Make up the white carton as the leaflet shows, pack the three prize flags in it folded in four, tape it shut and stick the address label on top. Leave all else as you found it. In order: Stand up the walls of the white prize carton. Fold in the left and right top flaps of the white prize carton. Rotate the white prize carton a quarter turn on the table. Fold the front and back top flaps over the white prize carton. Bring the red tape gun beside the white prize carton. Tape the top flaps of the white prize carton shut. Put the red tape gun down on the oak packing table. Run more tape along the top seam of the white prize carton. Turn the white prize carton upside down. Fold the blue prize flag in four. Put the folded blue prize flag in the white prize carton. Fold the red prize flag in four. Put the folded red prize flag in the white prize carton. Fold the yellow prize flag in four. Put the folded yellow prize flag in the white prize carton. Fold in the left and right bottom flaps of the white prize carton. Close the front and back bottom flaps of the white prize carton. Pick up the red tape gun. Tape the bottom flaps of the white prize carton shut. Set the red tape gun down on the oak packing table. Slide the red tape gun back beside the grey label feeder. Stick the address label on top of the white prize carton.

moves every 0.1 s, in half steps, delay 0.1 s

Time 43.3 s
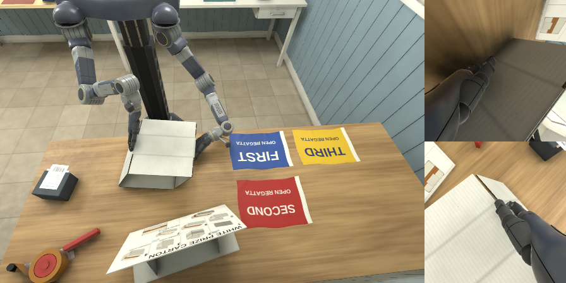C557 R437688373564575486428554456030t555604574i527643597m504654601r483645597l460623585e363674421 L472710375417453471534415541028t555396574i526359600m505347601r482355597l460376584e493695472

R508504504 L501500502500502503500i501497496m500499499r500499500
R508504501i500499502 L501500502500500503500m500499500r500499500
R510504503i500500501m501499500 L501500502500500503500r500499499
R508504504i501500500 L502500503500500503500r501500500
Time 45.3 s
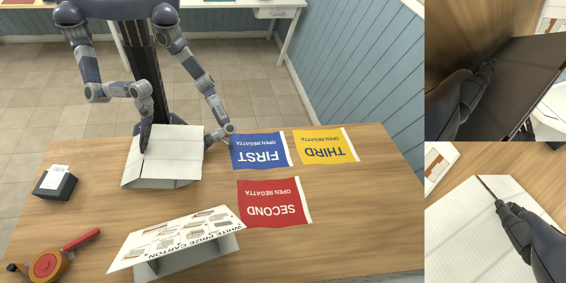C557 R447694374564575486428553456030t555604574i527644596m505654601r483645597l460623585e370673423 L475710375419448472539418541029t555396574i526359600m504346602r483356595l460376584e493694470

R500502503 Li500497496r499498499
Rm499497503 Lm500504504
Lm500500498
R488492501m499497504r499499501 L496494501500500497500m500499497r499498498
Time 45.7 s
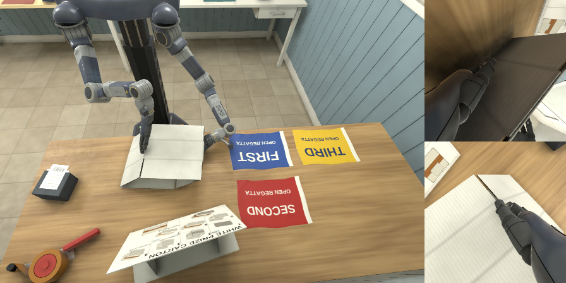C557 R447694374564576486428553456030t555604574i527644596m505654601r483645597l460623585e370673423 L475710375419448472539418541028t555396574i526359600m505348604r483357597l460376584e493694470

R472480499500498497500e477500490 L493488500501500494500i500501500m500498496
R459472499 L488488501500500487500m500498496r499498499e510496513
R455470497 L481488502501500482500i501497496m500499496r500501503
R450474498500500497500m500501499r501500500 L478488501503500478500m500499495
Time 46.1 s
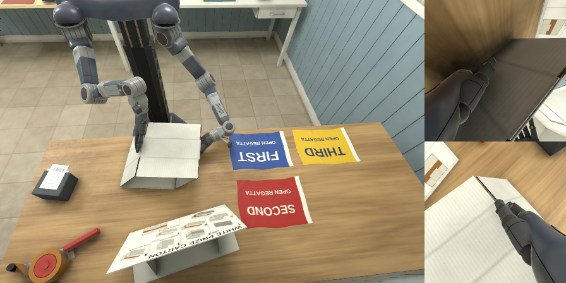C557 R441690373565575487428554455029t555604574i527644596m504652604r482644598l460623585e366673422 L473709375416454472532415541026t555396574i526362604m504348604r482354595l460376584e494694472

R446476496m500502498 L477490500502500473500m500499498r501501501
R441478495501500492500 L476492501502500473500m500500501
R435482494502500489500 L474492499502500473500m500502504
R431482495502500483500 L474494499502500473500i500497496m500501501
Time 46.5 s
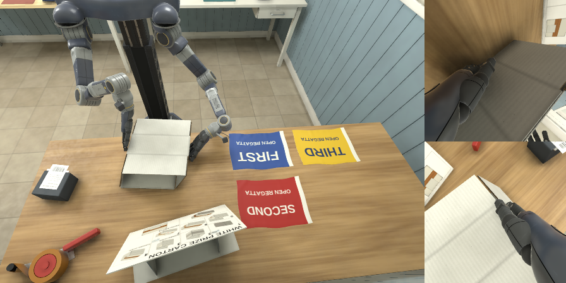C557 R429685372568572487431557456030t555604574i527644596m504653602r483644598l460623585e358676421 L468708375409472471515409539028t555396574i527360601m504347602r483356597l460376584e495694476

R431480495502500476500m501500499e441530512 L474494499502500473500
R434484495502500473500e442532516 L474496499502500473500m500499499
R436488496502500473500 L474496499502500473500e518484501
R439494496503500475500 L477498500503500475500
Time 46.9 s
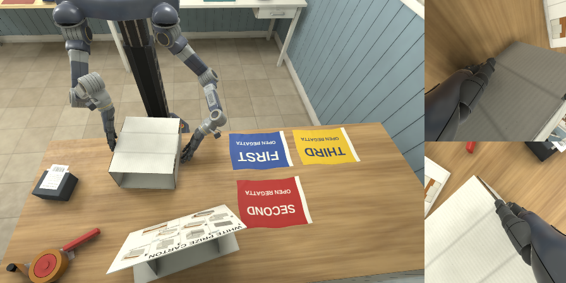C557 R414681371580559488442569457030t555604574i527644596m505653602r483644598l460623585e346683424 L463708374405492470496407537028t555396574i526360601m504347602r483355597l460376584e497693478

R444498495503500478500 L477500500503500478500
R462500496501500484500 L483500501501500484500
hold
hold
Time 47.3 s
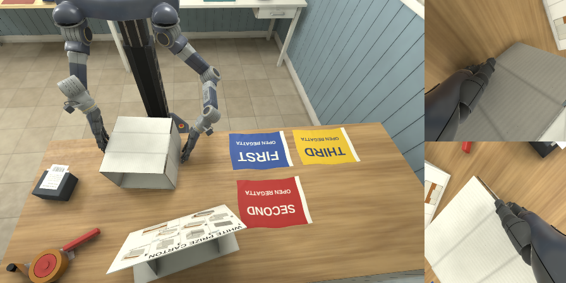C557 R405680370587547488453577458030t555604574i527644596m505653601r483644598l460623585e338690430 L459709374405506470483408536028t555396574i526360601m504347602r483355597l460376584e500690478

R500498503
hold
R488500501500500497500i500499501
R477502500
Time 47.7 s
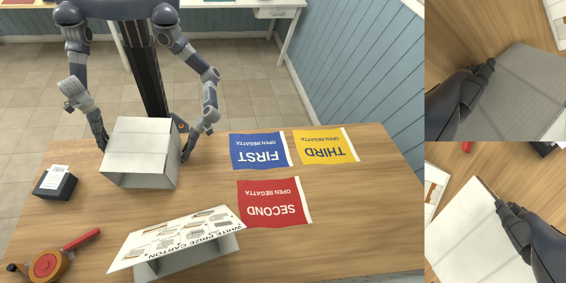C557 R405680370587547488453577458030t555604574i527644596m505653601r483644598l460623585e338690430 L459709374405506470483408536028t555396574i526360601m504347602r483355597l460376584e500690478

R469504499501500494500
R467504500501500492500
R477502500
R490500500500500497500
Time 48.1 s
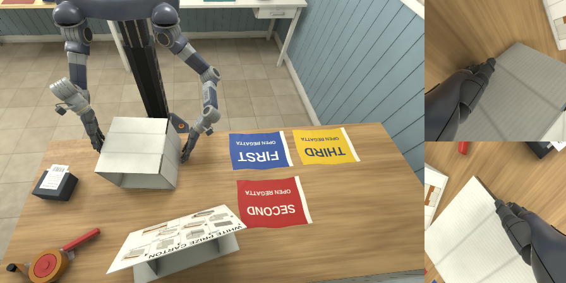C557 R399681369589543489456580459030t555604574i527643597m505653601r483644598l460623585e336692432 L459709374405506470483408536028t555396574i526360601m504347602r483355597l460376584e500690478

hold
hold
hold
R511498504498500507500 L500498503501500504500
R525496506498500514500 L500500503499500508500
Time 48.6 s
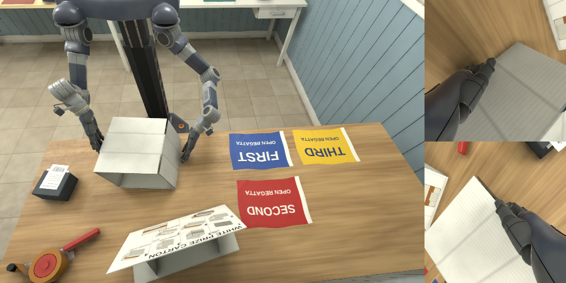C557 R398681369590543489457580459030t555604574i527643597m505653601r483644598l460623585e335693433 L459709374405506470483408536028t555396574i526359601m504347602r483355597l460376584e500690478

R532496506499498516500 L501500502498500511500
R531496504499500516500 L503500500498500511500
R529496505498500514500 L502498503498500511500
R528498507498500514500 L504498505498500511500
